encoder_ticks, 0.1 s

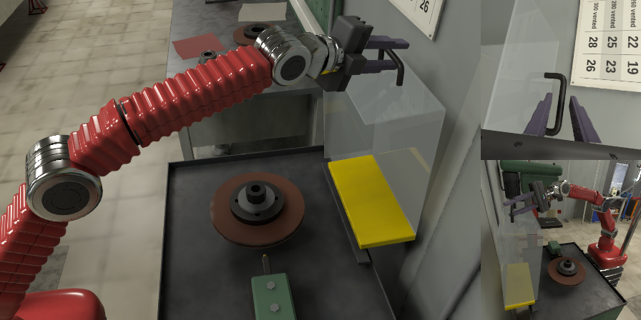R joints -18 37 43 8 25 88, 895 303 1343, 90 35 -27, 29 0 96, 34. Camera 547 -382 1724, 2 74 -67, 99 -9 -7
1842,2472,2540,2136,2337,3052,34

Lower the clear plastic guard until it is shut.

1842,2472,2539,2137,2336,3051,34
